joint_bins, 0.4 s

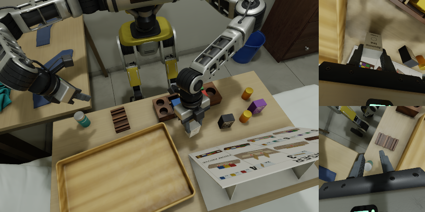R joints 101 62 -94 91 -59 101 -98, 405 -284 978, -29 32 -91, 75 67 0, 37. L joints 93 16 -103 76 -99 76 81, 555 72 863, 25 8 -96, -32 95 0, 42. Torso joints 350. Base. Camera 805 -78 1471, -51 7 -86, 21 98 -5

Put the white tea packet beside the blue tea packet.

128 128 128 128 128 128 128 86 155 143 135 182 144 145 145 74 128 128 128 128
